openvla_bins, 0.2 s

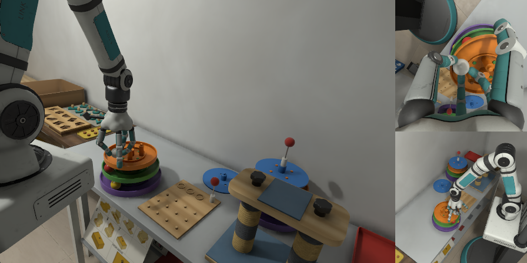R -282 68 824, -14 92 36, 75 -14 65, 31, tips 0 -24 146, 90 -29 145, 14 19 146, -13 18 146, -93 -30 144. Base. Camera 583, 9 -91 -40

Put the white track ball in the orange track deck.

128 134 131 128 128 128 26 128 128 128 128 128 128 128 128 128 128 128 128 128 128 128 128 128 128
